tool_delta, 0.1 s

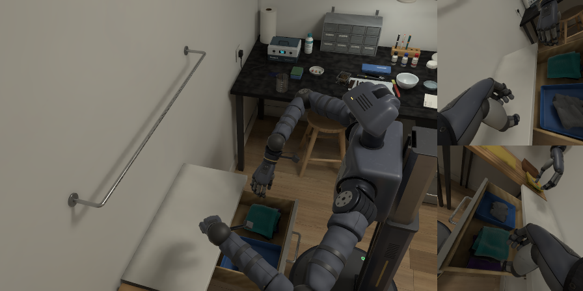R 129 1283 1097, 3 100 2, -59 3 -81, 34, tips 15 22 125, 21 72 126, 4 72 125, -13 71 121, -27 74 109. L -75 1202 822, -2 100 8, 28 8 -96, 35, tips 15 -22 125, 21 -71 126, 4 -72 125, -13 -72 122, -28 -74 110. Base. Camera 1458, -4 68 74, 100 6 0

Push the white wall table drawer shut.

R503499498500499500501t500500500i500500500m500500500r500500500l500500500 L503502498500500500500t500500500i500500500m500500500r500500500l500500500 B464500500
